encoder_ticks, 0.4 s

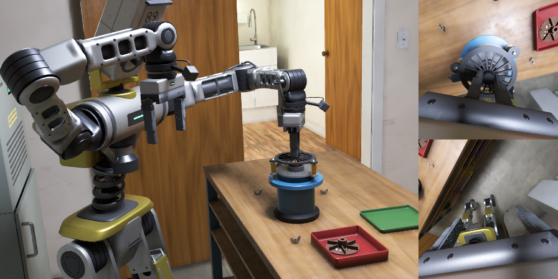R joints 144 48 -104 119 -47 97 -111, 296 -171 1224, 0 0 -100, 0 -100 0, 110. L joints 100 60 -93 103 -84 94 53, 438 287 1057, 0 0 -100, 16 -99 0, 24. Torso joints 461. Base. Camera 910 -1142 1497, -45 86 -25, 89 45 -6
3684,2596,862,3401,1518,3151,785,110,3186,2727,987,3217,1095,3119,2646,24,461,0,0,2048

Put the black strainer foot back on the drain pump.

3684,2595,862,3401,1518,3151,784,110,3179,2727,984,3218,1089,3111,2646,45,461,0,0,2048
